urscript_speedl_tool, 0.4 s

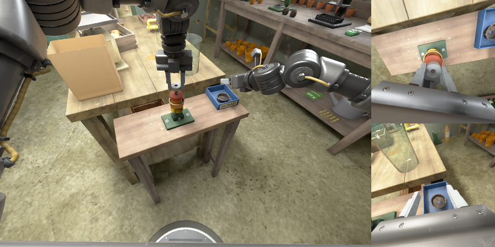R 196 363 565, -28 52 80, 94 0 33, 66. L -35 320 456, 0 100 -1, 100 0 -2, 35. Camera 500, 0 76 65, 100 0 0

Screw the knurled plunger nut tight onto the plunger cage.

speedl(in_tool([0.000, 0.000, 0.000, 0.00, 0.00, 0.00]), a=5) # right
rq_move(102) # right
speedl(in_tool([0.000, 0.001, 0.009, 0.00, 0.00, 0.00]), a=5) # left
rq_move(255) # left
